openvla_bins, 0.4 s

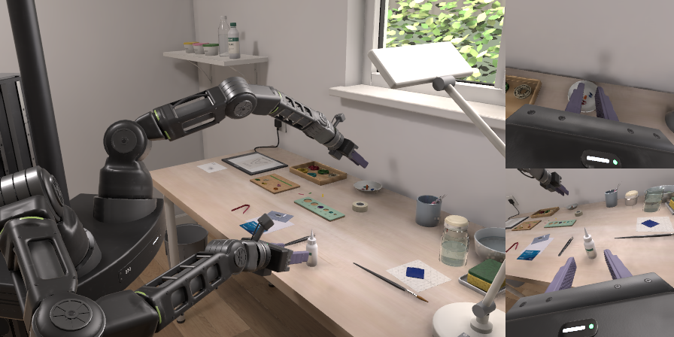R 94 202 1112, 57 11 82, 80 17 -58, 58. L 381 -21 1624, 70 47 54, 46 27 -84, 24. Camera 636, -3 -94 -33

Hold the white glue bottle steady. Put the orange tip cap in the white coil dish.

128 128 128 128 128 128 135 114 116 116 128 128 128 56
